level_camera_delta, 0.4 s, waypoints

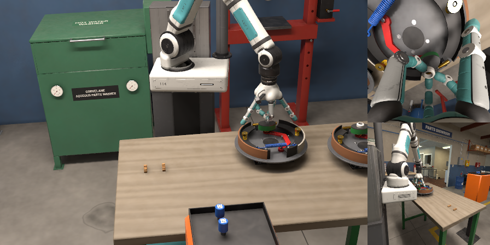R 289 887 1634, 0 100 0, -8 0 100, 22, tips 0 -19 132, 100 -32 140, 11 16 132, -11 16 132, -101 -32 140. Base. Camera 1006, -2 48 88, 100 4 0

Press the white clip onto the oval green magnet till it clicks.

R500500500500500500485t500502499i500500500m498498499r502498499l499499500 B500500500
